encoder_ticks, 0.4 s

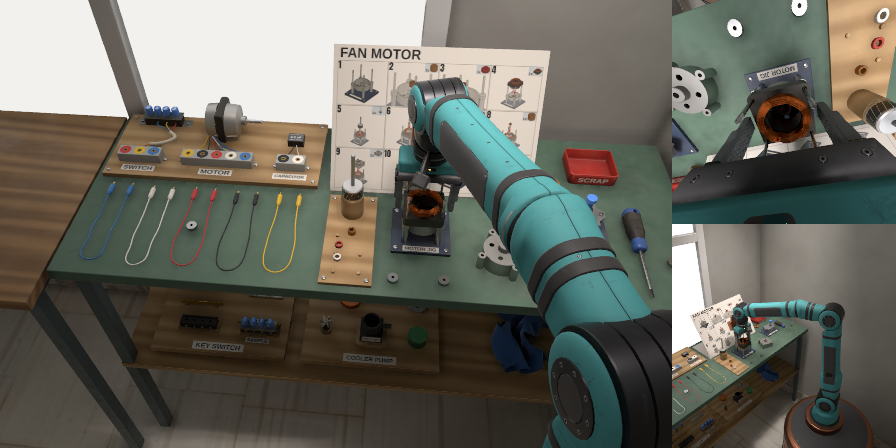R joints -39 1 104 0 75 16, 529 382 89, 0 0 -100, -39 92 0, 88. Camera -212 151 882, 58 33 -75, 49 -87 -1
1602,2064,3227,2047,2899,2232,88

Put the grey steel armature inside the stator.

1580,2069,3105,2047,3017,2248,48
